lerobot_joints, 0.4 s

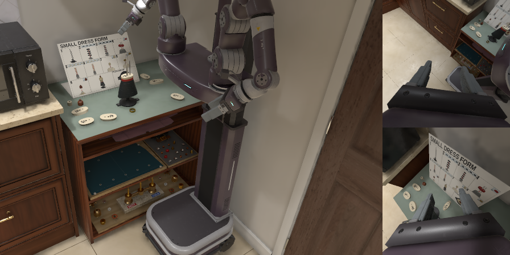R joints 105 36 5 111 -108 -39 -130, 76 -636 1151, 53 -35 -77, -60 -80 -5, 61. L joints 70 3 25 119 -141 -68 -152, 251 331 1234, 42 -58 -70, -82 -58 -1, 69. Torso joints 895. Base. Camera 941 1085 1884, -52 -63 -58, -80 59 7
{"right_j1.pos": 105.4, "right_j2.pos": 35.7, "right_j3.pos": 4.7, "right_j4.pos": 111.1, "right_j5.pos": -107.8, "right_j6.pos": -39.4, "right_j7.pos": -129.9, "right_grip.pos": 65, "left_j1.pos": 70.0, "left_j2.pos": 3.3, "left_j3.pos": 24.9, "left_j4.pos": 119.3, "left_j5.pos": -140.5, "left_j6.pos": -68.0, "left_j7.pos": -152.2, "left_grip.pos": 74, "t1.pos": 895.0, "forward.pos": 0.0, "left.pos": 0.0, "turn_left.pos": 0.0}

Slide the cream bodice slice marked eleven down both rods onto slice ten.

{"right_j1.pos": 110.2, "right_j2.pos": 45.7, "right_j3.pos": 9.7, "right_j4.pos": 103.5, "right_j5.pos": -96.8, "right_j6.pos": -34.0, "right_j7.pos": -138.9, "right_grip.pos": 69, "left_j1.pos": 70.0, "left_j2.pos": 3.3, "left_j3.pos": 24.9, "left_j4.pos": 119.3, "left_j5.pos": -140.5, "left_j6.pos": -67.9, "left_j7.pos": -152.2, "left_grip.pos": 74, "t1.pos": 895.0, "forward.pos": -0.2, "left.pos": 0.0, "turn_left.pos": 0.0}
